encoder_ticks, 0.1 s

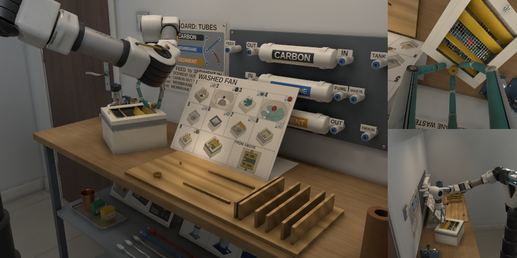R joints 57 37 -42 77 -123 106 147, 604 -242 141, 0 0 -100, 55 84 0, 38, tips 0 -25 199, 23 13 199, -21 13 199. Torso joints 478. Base. Camera -600 -951 513, 86 39 -32, 41 -91 -1
2691,2467,1567,2929,647,3260,3724,38,0,-25,199,23,13,199,-21,13,199,478,0,0,2048

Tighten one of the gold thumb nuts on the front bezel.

2692,2467,1566,2928,648,3260,3721,39,0,-25,199,22,13,199,-23,13,199,478,0,0,2048
